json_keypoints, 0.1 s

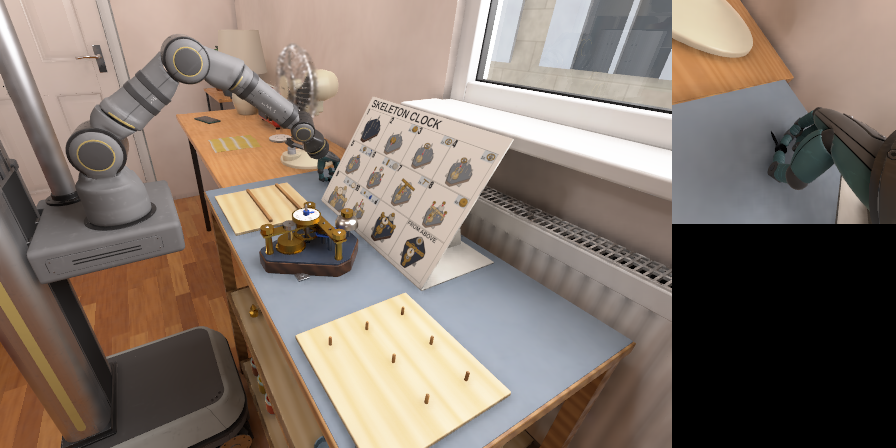R 624 28 -1, 0 0 -100, 97 23 0, 3, tips 15 27 90, 16 48 91, 6 36 58. Base. Camera 157 -876 428, 41 76 -50, 88 -47 1
{"arm": {"points": [623.7, 28.4, 118.8, 612.6, 25.5, -1.2, 634.8, 30.7, -1.2], "thumb": [14.5, 26.6, 90.2], "index": [15.8, 47.9, 91.3], "middle": [5.5, 36.3, 58.0]}, "base": [0.0, 0.0, 0.000]}

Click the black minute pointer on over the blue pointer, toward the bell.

{"arm": {"points": [623.7, 28.8, 131.3, 614.0, 26.3, 11.3, 633.5, 30.8, 11.3], "thumb": [15.1, 29.3, 89.2], "index": [16.2, 45.5, 90.1], "middle": [5.5, 36.2, 58.6]}}
